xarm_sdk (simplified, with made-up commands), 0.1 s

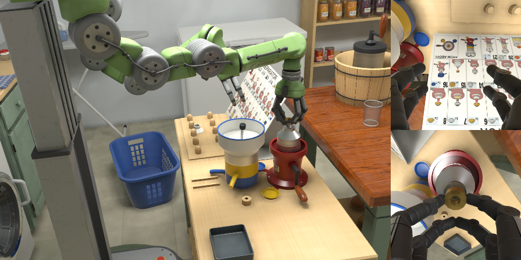R 647 -41 244, -5 -5 -100, 75 -67 0, 25, tips 18 -20 146, 18 20 146, -18 5 141, -18 -6 141. L 519 198 258, 34 0 -94, 1 100 0, 88, tips 18 52 146, 18 -52 147, -18 -52 147, -18 52 147. Base. Camera 222 -1206 856, 8 88 -46, 99 -13 -7
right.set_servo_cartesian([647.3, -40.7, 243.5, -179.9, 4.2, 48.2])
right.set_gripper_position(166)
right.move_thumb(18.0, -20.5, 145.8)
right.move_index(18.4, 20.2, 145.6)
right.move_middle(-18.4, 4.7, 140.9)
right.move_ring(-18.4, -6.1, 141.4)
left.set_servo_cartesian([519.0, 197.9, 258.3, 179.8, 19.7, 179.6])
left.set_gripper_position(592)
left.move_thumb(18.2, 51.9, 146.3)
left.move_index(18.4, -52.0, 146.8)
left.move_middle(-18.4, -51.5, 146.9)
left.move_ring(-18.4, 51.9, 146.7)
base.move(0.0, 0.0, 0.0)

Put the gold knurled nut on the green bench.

right.set_servo_cartesian([646.3, -41.2, 249.6, -179.8, 4.3, 48.0])
right.set_gripper_position(62)
right.move_thumb(18.1, 0.0, 137.6)
right.move_index(18.4, -8.9, 132.5)
right.move_middle(-18.4, -7.4, 134.7)
right.move_ring(-18.4, 6.9, 134.3)
left.set_servo_cartesian([518.7, 198.0, 258.4, 179.8, 19.8, 179.6])
left.set_gripper_position(593)
left.move_index(18.4, -52.2, 146.8)
left.move_middle(-18.4, -51.7, 146.9)
left.move_ring(-18.4, 51.7, 146.7)
base.move(0.1, -0.1, 0.0)
